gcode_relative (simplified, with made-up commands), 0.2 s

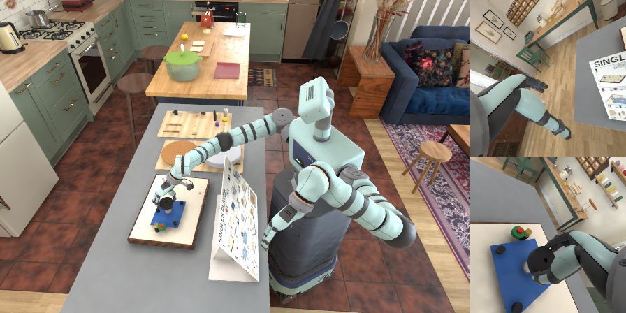R 714 -135 128, 0 -1 -100, 100 -6 0, 50, tips 12 9 104, 20 71 105, 6 71 106. L 496 333 390, 0 0 -100, -98 -20 0, 81, tips 13 10 103, 18 -89 104, 3 -90 105. Base. Camera 807 667 1089, -34 -65 -68, -89 45 1

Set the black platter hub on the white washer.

T1 G91 G1 X0.2 Y-0.2 Z-3.8 A0.0 B0.0 C0.0 S34.7
